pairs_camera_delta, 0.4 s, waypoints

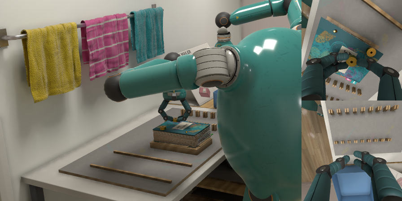R 330 -120 1997, 7 97 25, -84 -8 54, 8, tips 0 -13 145, 12 13 147, -12 12 146. L 98 81 1746, 6 97 26, -99 3 13, 15, tips 0 18 129, 12 -14 130, -12 -14 131. Base. Camera 655, -7 -96 -26

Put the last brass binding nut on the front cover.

R: position x=+0 y=+0 z=+0 grip=+1 thumb thumb_x=+0 thumb_y=+0 thumb_z=+0 index index_x=+0 index_y=+0 index_z=+0 middle middle_x=+0 middle_y=+0 middle_z=+0 | L: position x=+38 y=+7 z=-21 rotation rx=-0.4 ry=-1.7 rz=-1.2 grip=-15 thumb thumb_x=+0 thumb_y=-6 thumb_z=-3 index index_x=+0 index_y=+6 index_z=-3 middle middle_x=+0 middle_y=+7 middle_z=-3 | base forward=+0 left=+0 turn_left=+0.0
